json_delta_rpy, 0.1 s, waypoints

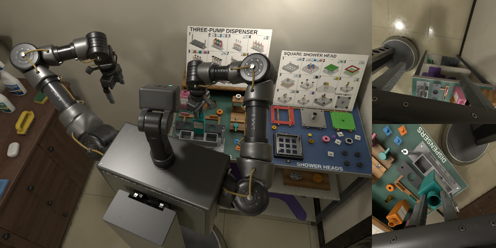R 445 50 1080, 0 0 -100, -97 25 0, 26. L 380 422 1166, 0 0 -100, 99 16 0, 110. Base. Camera -259 -240 2057, 52 27 -81, 39 -92 -6

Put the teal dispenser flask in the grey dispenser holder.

{"right": {"position": {"x": -1.5, "y": 4.0, "z": -35.7}, "rotation": {"roll": 0.4, "pitch": -0.3, "yaw": 1.9}, "grip": 0.20}, "left": {"position": {"x": 0.1, "y": -1.4, "z": 0.9}, "rotation": {"roll": -0.2, "pitch": 0.0, "yaw": -0.3}}, "base": {"forward": -0.3, "left": 0.0, "turn_left": 0.0}}
